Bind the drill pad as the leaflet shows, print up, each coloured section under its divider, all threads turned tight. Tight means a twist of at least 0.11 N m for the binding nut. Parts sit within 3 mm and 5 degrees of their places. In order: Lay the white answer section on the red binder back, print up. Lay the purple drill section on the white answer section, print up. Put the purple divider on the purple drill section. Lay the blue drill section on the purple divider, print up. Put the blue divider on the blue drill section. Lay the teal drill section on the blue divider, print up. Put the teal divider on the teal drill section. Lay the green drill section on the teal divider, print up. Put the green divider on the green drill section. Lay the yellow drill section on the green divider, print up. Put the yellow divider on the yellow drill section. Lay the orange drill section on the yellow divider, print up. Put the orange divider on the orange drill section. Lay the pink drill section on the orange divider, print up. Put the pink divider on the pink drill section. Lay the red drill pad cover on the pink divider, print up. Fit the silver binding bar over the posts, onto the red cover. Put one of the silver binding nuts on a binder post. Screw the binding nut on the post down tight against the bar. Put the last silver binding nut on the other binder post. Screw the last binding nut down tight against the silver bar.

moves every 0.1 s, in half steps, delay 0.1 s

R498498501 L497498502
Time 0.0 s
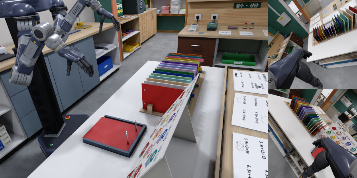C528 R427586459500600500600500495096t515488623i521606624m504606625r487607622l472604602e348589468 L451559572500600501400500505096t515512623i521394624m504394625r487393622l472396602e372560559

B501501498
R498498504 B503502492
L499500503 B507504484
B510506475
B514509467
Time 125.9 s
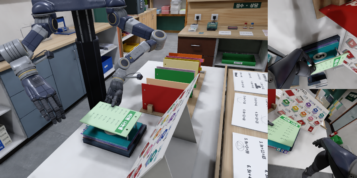C528 R421591388500600500578500437096t515488623i521606624m504606625r487607622l472604602e359561465 L468614425485497401517402500000t515459624i516447625m507455563r490457556l478458551e527571531

L499502503
L500506500
L500512500
L499514503501502502500
L499516503503502501500
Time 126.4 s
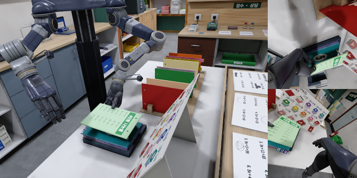C528 R421591388500600500578500437096t515488623i521606624m504606625r487607622l472604602e359561465 L468617425485497401517402500000t515459624i516447625m507455563r490457556l478458551e527572531

L501516502504500500500
L499516503506500499500
L498514501506500499500
L498514501504500500500
L501508502503500501500
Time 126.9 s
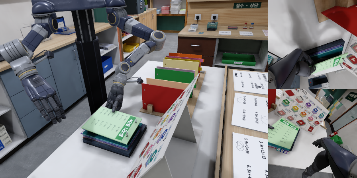C528 R421591388500600500578500437096t515488623i521606624m504606625r487607622l472604602e359561465 L468621425484502401517402495000t515459624i516447625m507455563r490457556l478458551e526570529

L499504503t507471486
hold
hold
L499498503500500500500
hold
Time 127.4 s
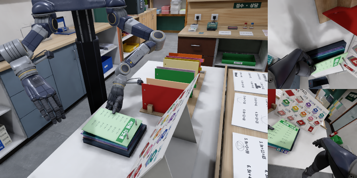C528 R421591388500600500578500437096t515488623i521606624m504606625r487607622l472604602e359561465 L468623425484503401518402494000t515459624i516447625m507455563r490457556l478458551e526570528

hold
hold
hold
L498498501
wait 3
L499498503502500499500t503485494i503515494
L498498501505502497500t499500500i500501500
L497498499518506487500t500502500i499499500e498434453
L501496497531510477500t500503500i499498500
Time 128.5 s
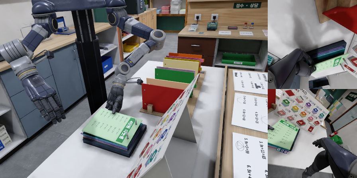C528 R421591388500600500578500437096t515488623i521606624m504606625r487607622l472604602e359561465 L468623425483507402515402490000t515461624i517445626m507455563r490457556l478458551e526563524

L501494497541514471500t501503499i499497499e469388421
L501494497545514469500t501503500i500497500
L499494503540514474500i499497499
L500494507532512479500
L504496519521506488500i500499499
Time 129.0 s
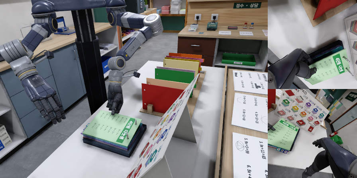C528 R421591388500600500578500437096t515488623i521606624m504606625r487607622l472604602e359561465 L468623425479546414487411456002t515465624i516441625m507455563r490457556l478458551e518542508

L510496529
L514490531503498501500
L511480526499494503500
L505458516501484506500t500501500i500500501m500501505r500501502l500501501
L500438507503474510500m500500505r500502506l501502505
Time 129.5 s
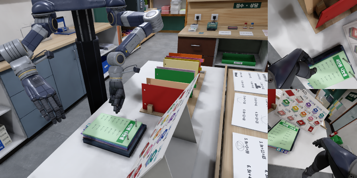C528 R421591388500600500578500437096t515488623i521606624m504606625r487607622l472604602e359561465 L470620431481551416486414450003t515465624i516440624m507455563r490457556l478458551e521538511

L495422503505462516500m500500505r500500505l500501504e498462501
L494414501506450522500r500501503l500501503e495460499
L491414501508438525500t500501500m499502505r500500502l500500502e491464496
L493418500510430529500r500500502e486468492
L493428500511428531500m500501504r500500502l501500502e486474492
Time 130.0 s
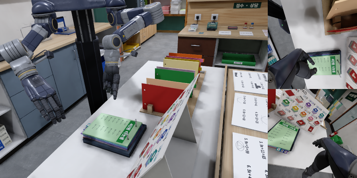C528 R421591388500600500578500437096t515488623i521606624m504606625r487607622l472604602e359561465 L470599431509556418526419448003t515466624i516440625m506456571r490459562l478460557e520527511

L494440497510428533500r500500502e485480490
L495460496513428534500r500500502l500500502e487492489
L496474498513428534500r500500502e489500490
L499486498513428534500e493506492
L503492498514430536500r500501501l501501501e498510497
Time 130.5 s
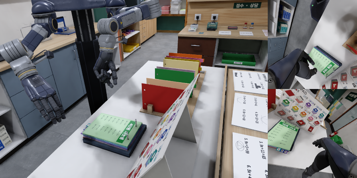C528 R421591388500600500578500437096t515488623i521606624m504606625r487607622l472604602e359561465 L470588431538573443577441475003t515467624i516440625m507457574r490459565l478460559e517525510

L525496506515432538500e515516510
L551496516516432539500e535520528
L583496530517432541500e554520552
L609498543517432541500e563524572
L625496551517434541500e563528584
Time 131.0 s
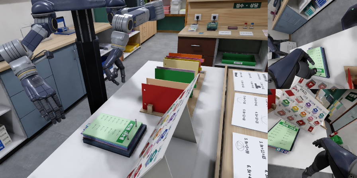C528 R421591388500600500578500437096t515488623i521606624m504606625r487607622l472604602e359561465 L483587436532593482593473526003t515467624i516440625m507457574r490460566l479461560e528529521

L630498558517434541500e558528594
L630498563517436541500e548526593
L627498567517438541500e537528587
L622498570515442538500e528526583
L619502576514448531500e521526578
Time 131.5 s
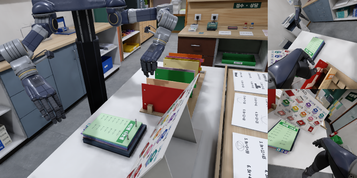C528 R421590388500600500578500437096t515488623i521606624m504606625r487607622l472604602e359561465 L517587453496600508567497575003t515467624i516440625m507457574r490460566l479461560e541536547

L617500580512460525500e514520571
L610500581508470518500e509512555
L595512574504482511500e504514542
L576524562503492505500e501516525
L549526541
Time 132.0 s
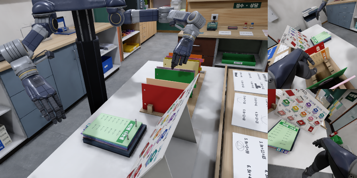C528 R421591388500600500578500437096t515488623i521606624m504606625r487607622l472604602e359561465 L546589474474596511542501591003t515467624i516440625m507457574r490460566l479461560e543541562

L524524521
L507514508502500499500
hold
hold
hold
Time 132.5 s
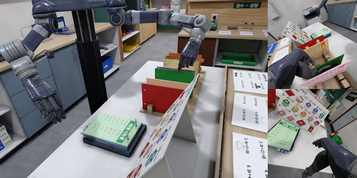C528 R421591388500600500578500437096t515488623i521606624m504606625r487607622l472604602e359561465 L552594478474596512541500591003t515467624i516440625m507457574r490460566l479461560e543543563

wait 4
L496498500
hold
hold
hold
L498504504
L499512505499500498500
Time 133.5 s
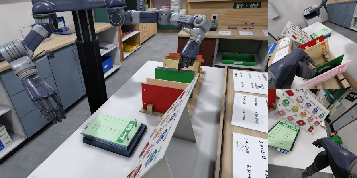C528 R421591388500600500578500437096t515488623i521606624m504606625r487607622l472604602e359561465 L551594478474596512541500591003t515467624i516440625m507457574r490460566l479461560e543543563

L500520504
L499526503
L497524502
L497516502
hold
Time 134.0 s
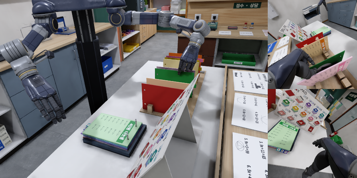C528 R421591388500600500578500437096t515488623i521606624m504606625r487607622l472604602e359561465 L552600478475596511541500591003t515467624i516440625m507457574r490460566l479461560e543546563

hold
hold
Lt500495500i500505500
hold
Li501505500
Lt500496500i501505500
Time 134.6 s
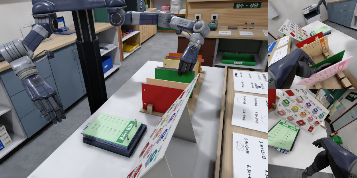C528 R421591388500600500578500437096t515488623i521606624m504606625r487607622l472604602e359561465 L552600478475596511541500591000t515462624i516445626m507457574r490460566l479461560e543547563

Lt500496500i501505500
Lt499496500
Lt500496499i501506498l500500499
Lt501488495i502514494m500500498r500500497l500500498
Lt503479491i504521490m500500497l501500497
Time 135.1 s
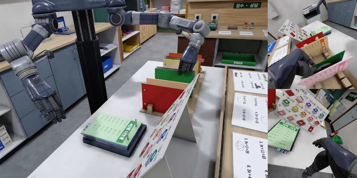C528 R421591388500600500578500437096t515488623i521606624m504606625r487607622l472604602e359561465 L552600478475596511541500591000t515461625i517449625m507457573r490460565l479461559e543546563

L499500503t503477490i504521490m500500497r500500497
Lt503477490i504520490m500500497r500500497l501499497
Lm500500497r500500497e497520495
Lm500500497r500500497l500500498e494536494
Lm500500497r500500497l500500498e493538492
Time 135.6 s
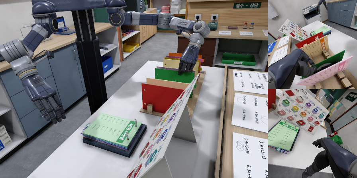C528 R421591388500600500578500437096t515488623i521606624m504606625r487607622l472604602e359561465 L552600478475596511541500591000t515460624i517449625m507457568r490460561l479461555e542551563

Le493530492
L497488502m500500497r500499497l500499498
L497474502
L498434501
L497396502m500499498r500499499l500499499
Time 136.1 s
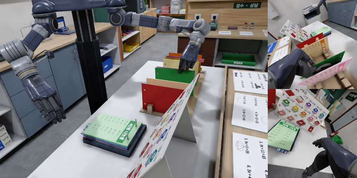C528 R421591388500600500578500437096t515488623i521606624m504606625r487607622l472604602e359561465 L552594478475596511541500591000t515460624i517449625m507457565r490459557l479460552e542552563

L497368502
L497358502500500500500e504426484
L494358501t503479491m500499499r499499499l500499499e499422479
L493366500499502498500e495426473
L485392495495510491500e494440471
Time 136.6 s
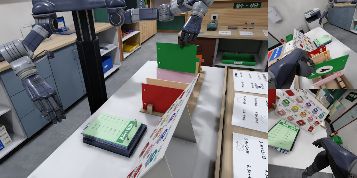C528 R421591388500600500578500437096t515488623i521606624m504606625r487607622l472604602e359561465 L552558478476596511541500591000t515459624i517449625m507455563r490458556l478458551e543533559

L476422491489518486500e496454477
L462456483484528477500
L448478475479538468500
L432492468474548460500
L422498462471556454500
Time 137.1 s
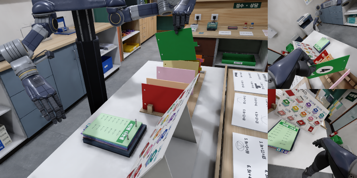C528 R421591388500600500578500437096t515488623i521606624m504606625r487607622l472604602e359561465 L541546472502600497567500574000t514459624i517449625m507455562r490458556l478458551e542527557

L417500458470558453500
L415500457469558451500
L416502459468558449500e497508476
L416506459469558451500e497504479
L418516460471558450500e495504473
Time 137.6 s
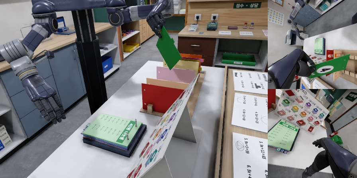C528 R421591388500600500578500437096t515488623i521606624m504606625r487607622l472604602e359561465 L520547458535584458592477531000t514459624i517449625m507455562r490458556l478458551e541529552

L420526459470558448500
L423548460470558448500
L423568460471558447500t504479491r500499500e495538468
L425590459471558447500e493540469
Re503498501 L425604459471558447500e492548470
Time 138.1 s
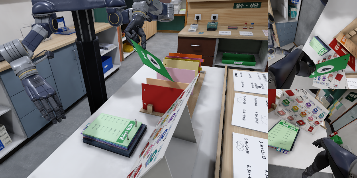C528 R421591388500600500578500437096t515488623i521606624m504606625r487607622l472604602e359561465 L499561445534548419577436495000t515459624i517449625m507455562r490457556l478458551e540537544

Re503498501 L425612459472558449500e490554467
L426616458472556449500e484552461
L431618457474552452500
L432616459477546458500
L438606462482536466500
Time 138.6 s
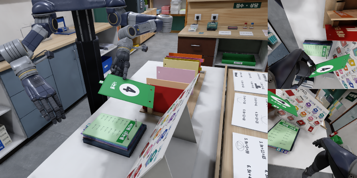C528 R421591388500600500578500437096t515488623i521606624m504606625r487607622l472604602e359561465 L478591432502516401535407486000t515459624i517449625m507455562r490457556l478458551e535551533

L447594469488524475500
L461572477494514485500
L475552485497506495500
L489532490
L496514498
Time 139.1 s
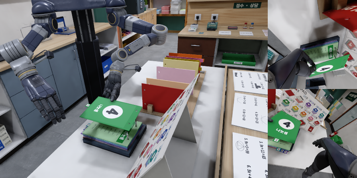C528 R421591388500600500578500437096t515488623i521606624m504606625r487607622l472604602e359561465 L467608425490509401521403489000t515459624i517449625m507455562r490457556l478458551e528562526

L500504500
Lt505479491
hold
L501498502499500498500
hold
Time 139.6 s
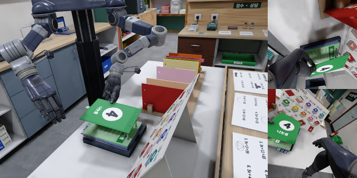C528 R421591388500600500578500437096t515488623i521606624m504606625r487607622l472604602e359561465 L467609425490510401521403489000t515459624i517449625m507455562r490457556l478458551e528563526

hold
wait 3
L502498503
hold
hold
hold
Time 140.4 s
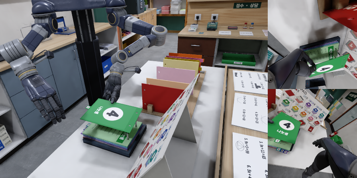C528 R421591388500600500578500437096t515488623i521606624m504606625r487607622l472604602e359561465 L468609425491510401521403489000t515459624i517449625m507455562r490457556l478458551e528563526

hold
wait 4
L499504503499502498500
L499510503498506497500
L499518503496508498500
L499524503496508498500
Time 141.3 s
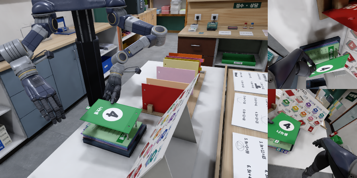C528 R421591388500600500578500437096t515488623i521606624m504606625r487607622l472604602e359561465 L468610425488509401519402489000t515459624i517449625m507455562r490457556l478458551e528563527

L499522503498506497500
L499516503499504498500
L499512503
L501508502
L499508503
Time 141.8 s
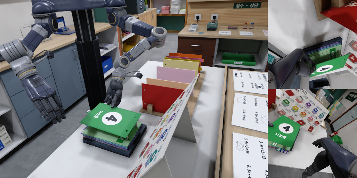C528 R421591388500600500578500437096t515488623i521606624m504606625r487607622l472604602e359561465 L468615426484508402517402490000t515459624i517449625m507455562r490457556l478458551e528565527

L499512503
L499516503503500501500
L499518503506500499500
L500516500506500499500
L500514500507500500500
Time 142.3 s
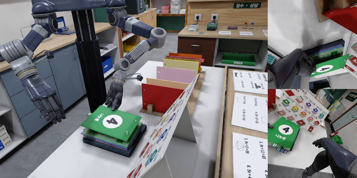C528 R421591388500600500578500437096t515488623i521606624m504606625r487607622l472604602e359561465 L468620426484511402517402487000t515459624i517449625m507455562r490457556l478458551e527565526

L499510503
L499506503503500501500
hold
hold
hold
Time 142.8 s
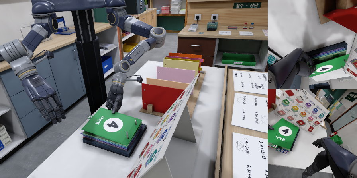C528 R421591388500600500578500437096t515488623i521606624m504606625r487607622l472604602e359561465 L468622425484514402517403484000t515459624i517449625m507455562r490457556l478458551e527564525

Lt506479490i504520490
hold
hold
hold
L499498503503500498500t504484494i503516494
L499498503509500495500t501494498i501505498
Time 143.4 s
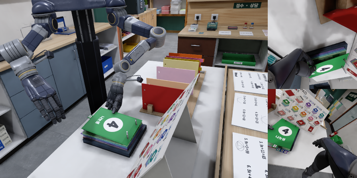C528 R421591388500600500578500437096t515488623i521606624m504606625r487607622l472604602e359561465 L468622426484515402517403483000t516459623i517448625m507455562r490457556l478458551e526563524

L498500501513500495500t500501500i500499500
L499500503515500494500t500502500i500498500
L504498511513500495500t501503500i500497500
L508498521507500496500t501504500i500496500
L510496529t500505500i499494499m500501505r500502504l500502504
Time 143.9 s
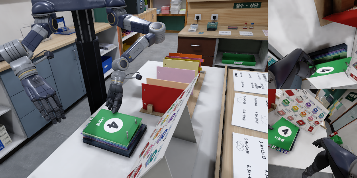C528 R421591388500600500578500437096t515488623i521606624m504606625r487607622l472604602e359561465 L469623428485526405512405472000t516463624i517444626m507455562r490457556l478458551e526556520

L511488531501498502500t500503501i499496500m500501504r500501504l500501503
L510466524504490507500m500501507r500502507l501502505
L507442517507482512500m500499504l501500503
L510420517511470519500m499499504r500501505l500500503
L520406526516456528500t500501500m499500502r500500502l500500502
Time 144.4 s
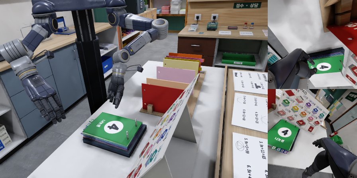C528 R421591388500600500578500437096t515488623i521606624m504606625r487607622l472604602e359561465 L472611433496530405524408469003t515466625i516440626m507455570r490460564l478460557e531551525

L539402542520444534500m500500502r500500502
L560406558522436541500m500500502l500500501
L579420572524434544500m500500502l500500501e535476572
L593438582525432546500e537478590
L600460587527430547500m500501501
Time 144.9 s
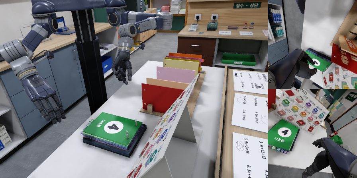C528 R421591388500600500578500437096t515488623i521606624m504606625r487607622l472604602e359561465 L491590450531555423571432480004t515467625i516440626m506456573r490460566l478460559e539543542

L602478586527432547500m500501501l501501501
L605488584526432548500e513516601
L607494583526430548500e506512596
L608496585527432547500e499514589
L608496585527434547500e494512580
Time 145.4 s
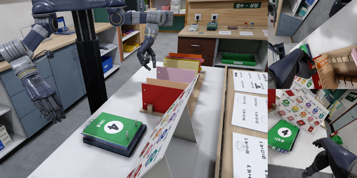C528 R421591388500600500578500437096t515488623i521606624m504606625r487607622l472604602e359561465 L520587475536586464593471522004t515467625i516440626m506456574r490460566l479461560e543546569

L610496584526434548500e490508571
L611498583526434548500e490504554
L611500583527434547500e491502540
L611504583526436545500e493500527
L605512580523440542500e496502516
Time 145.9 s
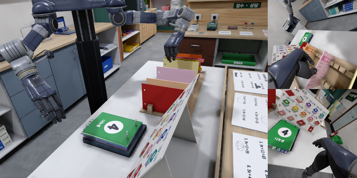C528 R421590388500600500578500437096t515488623i521606624m504606625r487607622l472604602e359561465 L549588498503600501570498571004t515467625i516440626m506456574r490460566l479461560e540548584

L595518574521448539500e499500503
L576520562517460529500
L554520545513472518500
L530516524508484509500
L513508511505494504500
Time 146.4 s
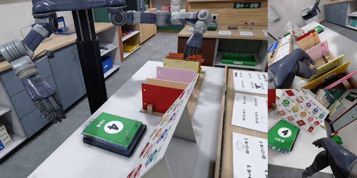C528 R421591388500600500578500437096t515488623i521606624m504606625r487607622l472604602e359561465 L567593513475596511542501591004t515467625i516440626m506456574r490460566l479461560e540549584

L503502505
hold
L497498502499500498500
hold
hold
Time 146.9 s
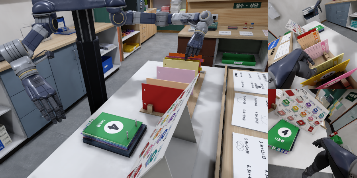C528 R421591388500600500578500437096t515488623i521606624m504606625r487607622l472604602e359561465 L568594514475596511542500591004t515467625i516440626m506456574r490460566l479461560e540549584

hold
hold
L496498500
hold
L496498500
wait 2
L498504501
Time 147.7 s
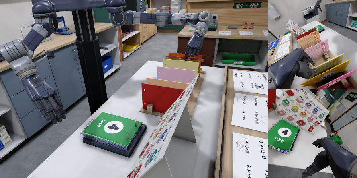C528 R421591388500600500578500437096t515488623i521606624m504606625r487607622l472604602e359561465 L567594513475596511542500591004t515467625i516440626m506456574r490460566l479461560e540549584

L498510501500498500500
L498520501
L497526502
L497522502
L497516502502500499500
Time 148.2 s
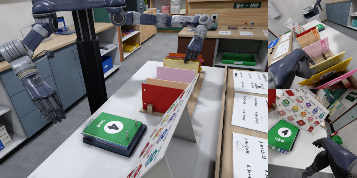C528 R421591388500600500578500437096t515488623i521606624m504606625r487607622l472604602e359561465 L567599513474596511541501591004t515467625i516440626m506456574r490460566l479461560e539553584

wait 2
L498498501
hold
Lt500495500i501504500
Lt500494500i501505500
Lt500494500i501506500
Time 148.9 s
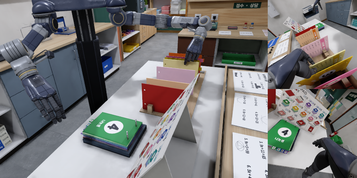C528 R421591388500600500578500437096t515488623i521606624m504606625r487607622l472604602e359561465 L567600513475596512541500591000t515464625i516443626m506456574r490460566l479461560e539553583

Lt499494500i500506500
L497496502t500497499
L497492502t501488495i502512495m500500499r500500499l500500499
L498482501t503477489i505523488m500500497r500500497l500500497e502488499
L498456501499502498500t504469484i506529483l501500497e504472500
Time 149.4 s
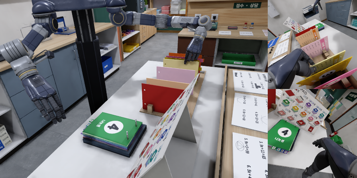C528 R421591388500600500578500437096t515488623i521606624m504606625r487607622l472604602e359561465 L567599513475596512541500591000t515460624i516447625m506456573r490460565l479461558e540552584

L494426501498504497500t504470485i506528484m500500497r500500497e505462501
L486398496495508491500m500500497r500500497l501499498e505452504
L481382491493516483500m500500497l501500498e504442502
L468374482488526475500m500500497r500500497l500500498e503440498
L454374469483534468500m500500497r500500497l500500498e499444498
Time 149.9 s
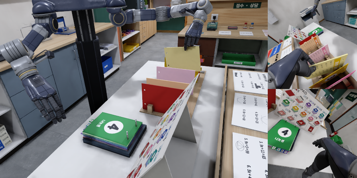C528 R421590388500600500578500437096t515488623i521606624m504606625r487607622l472604602e359561465 L564572511489599508552499586000t515459624i516447625m506456568r490460561l479461555e540538585

L441380458481540460500e499442494
L429392451477546453500m500500497r500499498l500499498e498448489
L421414444475552450500e499462487
L416438440475552450500e501472481
L417460438475552450500m500499498r500499498l500499499e503484477
